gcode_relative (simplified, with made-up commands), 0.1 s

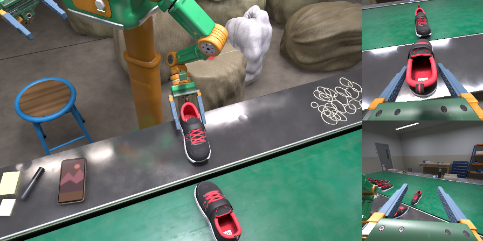R 316 27 442, 32 95 -7, 94 -32 -11, 80. L 151 334 41, 63 54 -56, 65 -76 0, 80. Camera 718 559 839, -56 -26 -79, -43 90 1

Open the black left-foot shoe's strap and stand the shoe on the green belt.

T2 G91 G1 X0.0 Y0.0 Z0.0 A0.0 B0.0 C0.0 S40.0
